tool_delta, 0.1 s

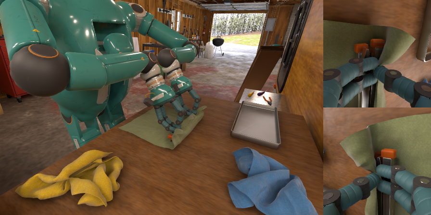R 60 293 499, 46 84 -29, -72 55 42, 0, tips 0 -5 142, 12 7 145, -12 6 145. L 134 293 615, 47 83 -30, 71 -56 -42, 0, tips 0 4 141, 12 -7 144, -12 -6 144. Base. Camera 1138, 1 41 91, 100 -3 0

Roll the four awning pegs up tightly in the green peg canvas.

R500499499t500510494i500489495m500491495 L500500500500500500500t500488494i500510495m500511495
